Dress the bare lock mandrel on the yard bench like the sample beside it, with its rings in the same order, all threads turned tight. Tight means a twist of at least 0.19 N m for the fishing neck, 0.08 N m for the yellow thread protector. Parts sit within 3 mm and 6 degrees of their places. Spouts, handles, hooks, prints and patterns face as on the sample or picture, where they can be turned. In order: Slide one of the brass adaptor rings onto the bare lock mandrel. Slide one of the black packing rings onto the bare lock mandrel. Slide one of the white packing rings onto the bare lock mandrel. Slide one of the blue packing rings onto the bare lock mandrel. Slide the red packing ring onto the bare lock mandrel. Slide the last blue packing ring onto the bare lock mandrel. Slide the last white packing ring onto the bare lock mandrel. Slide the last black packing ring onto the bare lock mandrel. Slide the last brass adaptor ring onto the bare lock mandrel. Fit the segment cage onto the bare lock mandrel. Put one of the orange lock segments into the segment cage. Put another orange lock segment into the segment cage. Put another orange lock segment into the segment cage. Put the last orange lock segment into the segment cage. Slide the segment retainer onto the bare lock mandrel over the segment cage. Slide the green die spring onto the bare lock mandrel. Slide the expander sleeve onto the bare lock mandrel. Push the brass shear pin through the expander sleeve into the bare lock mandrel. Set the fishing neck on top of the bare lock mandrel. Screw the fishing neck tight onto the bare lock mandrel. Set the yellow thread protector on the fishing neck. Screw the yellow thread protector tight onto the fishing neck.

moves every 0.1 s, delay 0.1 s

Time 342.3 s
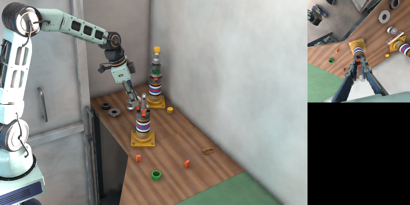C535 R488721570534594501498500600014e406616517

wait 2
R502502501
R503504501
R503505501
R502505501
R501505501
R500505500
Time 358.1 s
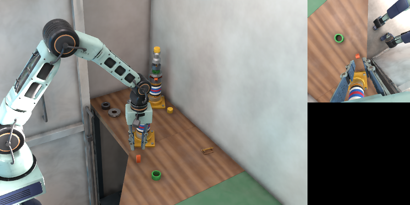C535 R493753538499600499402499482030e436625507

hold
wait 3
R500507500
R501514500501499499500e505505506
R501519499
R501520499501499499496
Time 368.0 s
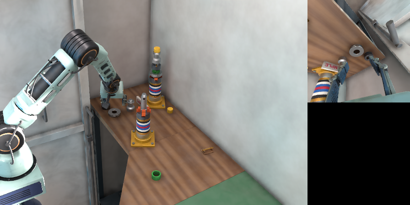C535 R463757616499582557400500498076e447637516

R500501499500500501500
hold
R501500500
hold
hold
R500507500
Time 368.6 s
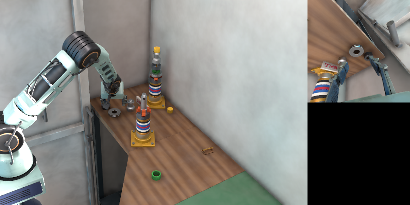C535 R463757616498582558400500498076e449638515

R500514499
R500520499
R500521499500501499494
R500518500
R500513500500500500500
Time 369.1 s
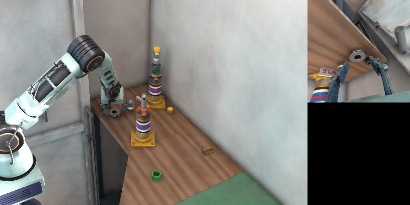C535 R463765615499582557400500498076e452643517

R500506500
R500501500
hold
R500500500500500500477
hold
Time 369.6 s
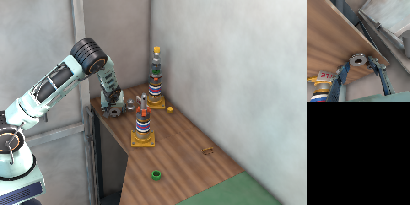C535 R463768615499582557400500498070e453645518

hold
hold
hold
hold
hold
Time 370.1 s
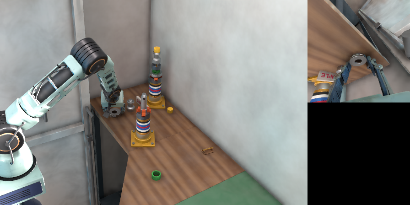C535 R463768615499582558400500498059e453645518

hold
R500491500
R500479500500501500500
R500465500500502500500
R500455500500502500500
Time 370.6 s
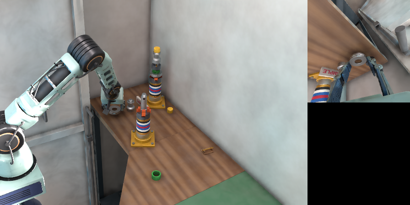C535 R463762615500582558400500499059e451642517

R502450499500502500500
R503447497500502500500
R506449493500502500500
R510450489500503500500
R515454483500503500500
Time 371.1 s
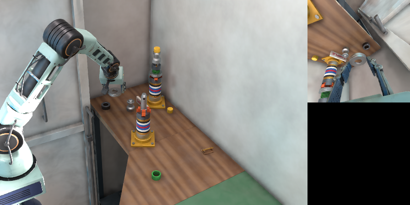C535 R465734613502582557400500503059e437626509

R520458477500503500500e480483477
R524464471e484486477
R527470468500502500500e487490478
R530475465500503500500
R531479463500503500500
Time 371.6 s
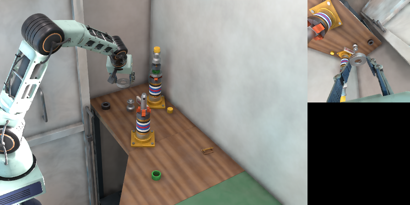C535 R476714598505582557400501509059e426617496

R532480462500503500500
R532481463500503500500
R530482464500503500500
R527484467500502500500
R521487475500502500500
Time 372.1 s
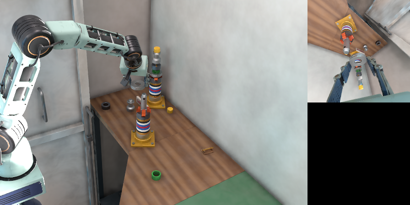C535 R493703577508582557401500514059e422615487

R515492483
R507497492
R502499498
hold
hold
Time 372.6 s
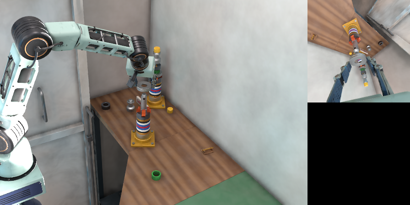C535 R498700570509582557401500515059e422615485

hold
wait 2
R500508499
R500516498499500500500
R500519499
R500518499
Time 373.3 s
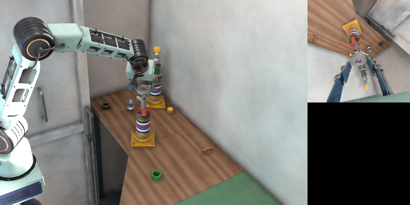C535 R498705570509582556401500515059e423615485

R500516499
R500515499
R499516500
R500518500
R500520500
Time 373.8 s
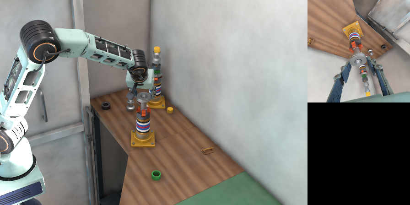C535 R498714570509582556401501515059e427617484

R500520500
R499518500
R499516500
R500514500
R500510500
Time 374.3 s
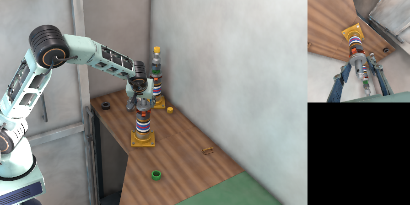C535 R498725570509582556401501515059e433620484

R500505500
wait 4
R500500500
hold
hold
hold
R500500500500500500510
R500500500500500500506
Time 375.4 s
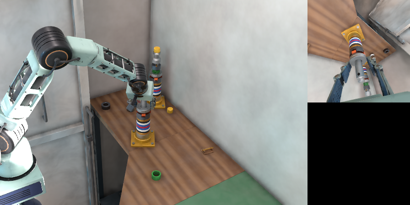C535 R498726570509582556401500515059e435621484

hold
hold
R500500499500500500505
hold
R500499500
R500499500
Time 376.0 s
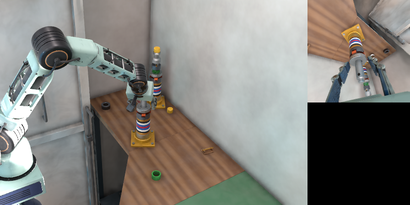C535 R498726570509582556401500515070e435621483

R499498496
R498496488
R498494479500500500506
R497492469500501500500
R499496462500502500500
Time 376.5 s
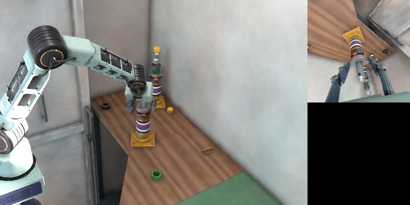C535 R497725565509582556401501515072e431620481

R505506460500506500500
R511517459500509501493
R515524460500511501500
R516527461500513500488
R517528462500513500500
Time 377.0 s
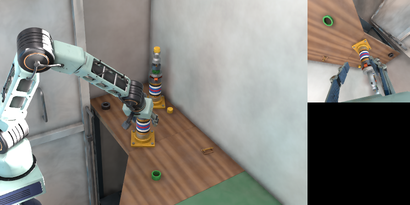C535 R500730543516582555404500528069e427618472

R517528462499513500496
R517529462499513500500
R515530465500513500495
R513530468500513500500
R510528475499512500500
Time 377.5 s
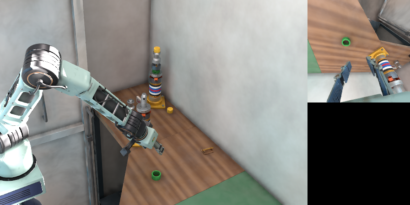C535 R509746522529582550414500551054e434625461

R507523485499509500500
R503515493500505500500
R501507497
hold
hold
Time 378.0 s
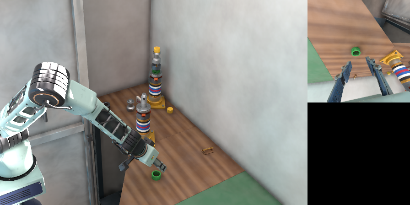C535 R511757514535582545422499562054e439632453

hold
hold
R501507500
R502515500
R502520500
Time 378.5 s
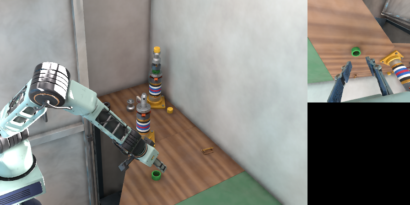C535 R512758514536582545422500562054e440632453

R501521500500500500493
R501517500
R501513499
hold
R499502500
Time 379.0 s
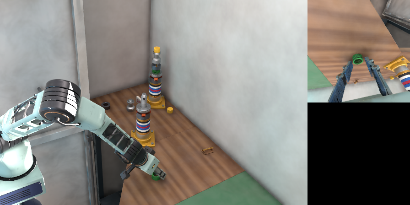C535 R512767514535582545422500562047e446641448

hold
R500500500500500500476
hold
R500500500
hold
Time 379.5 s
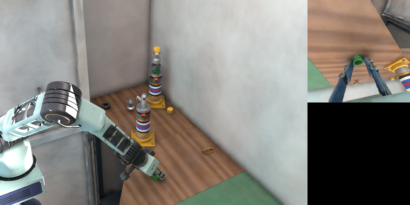C535 R512768513535582545422500562036e446641447

hold
hold
hold
hold
R500491501
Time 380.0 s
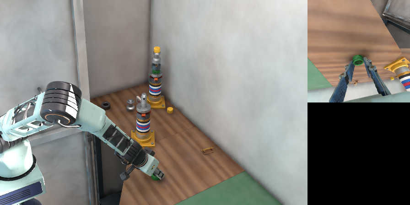C535 R512768513535582545422500562035e446641447

R499481503500499500500
R496469508499496500500
R494461514500494500500
R493457519500493500500
R492456522500492500500e474472530
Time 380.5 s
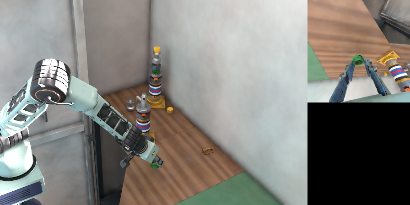C535 R510753518533582547418500557035e439631455

R491457524500491500500e474476529
R491457525501490500500
R491457525501490500500
R491457526500490500500
R490457527500490500500
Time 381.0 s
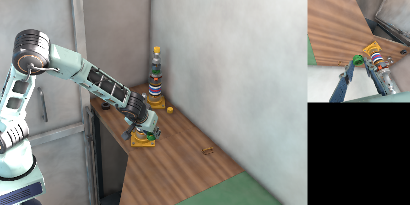C535 R506731530525582551410500544035e425618470

R490457526501490500500
R491459527501490501500
R491462530500491501500
R490466536500491500500
R490472540501492500500
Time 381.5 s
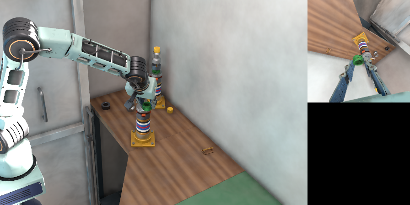C535 R501706548514583555403500525035e417613479

R492481542501494500500
R494491541501495500500
R496499532
R498502521501499500500
R499502511
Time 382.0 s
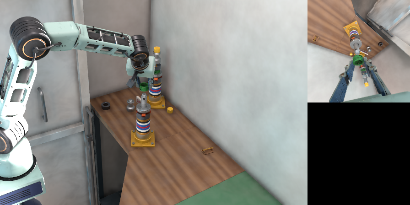C535 R498699567508582556401500516035e421615483

R500501503
hold
hold
hold
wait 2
R500509499499500499500
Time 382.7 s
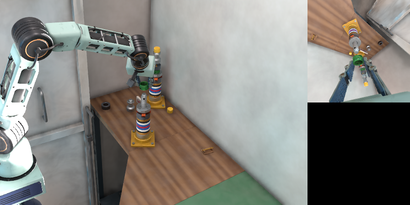C535 R498700570508582557401500515035e422615484

R500518499
R500520500
R500518500
R500516500
R500516500
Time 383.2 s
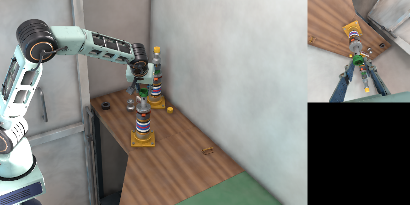C535 R498708570509582556401501515035e425616484

R500518499
R500519499
R500519500
R499518500
R500514500
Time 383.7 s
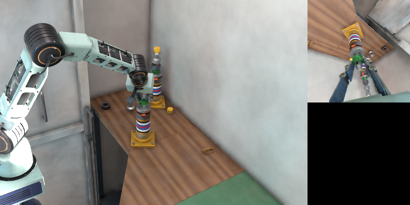C535 R498719570509582556401500515035e430619483

R500511500
R499506500
hold
hold
hold
hold
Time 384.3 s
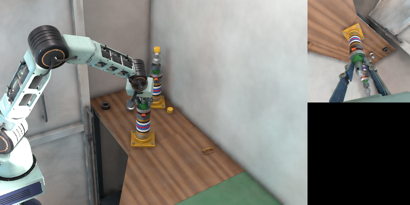C535 R498722570509582556401501515035e433620483

R500500500500500500510
R500500500500500500512
R500499500
R500498500
R500498499
R500498496500500500503
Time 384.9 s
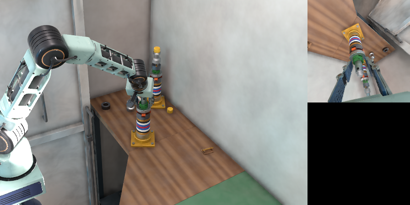C535 R498722570509582556401501515047e432620483

R498495487
R496493477500500500505
R488494471500499500500
R479496473500497500500
R467504491500495501500
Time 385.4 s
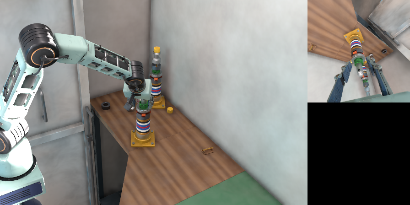C535 R495720561509582556401501515055e426617479

R457513510500494501500
R453517520499494500500
R454517522499494500500
R456518525500493500500
R460519529501493501503
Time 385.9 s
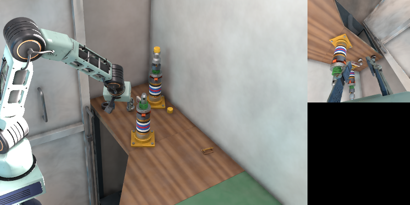C535 R473726566504583556400501505055e418614480

R464518535500493501500
R469519539500493500500
R478519544500493500500
R485519546500494500500
R490519549501494500500
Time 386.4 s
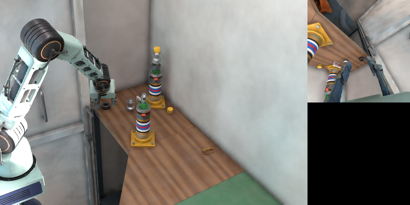C535 R455736586496582557400500492058e429619489

R492519549501495500500
R495521548500496500500
R496523548500497500500
R498524545501498500500
R499522540501498499500
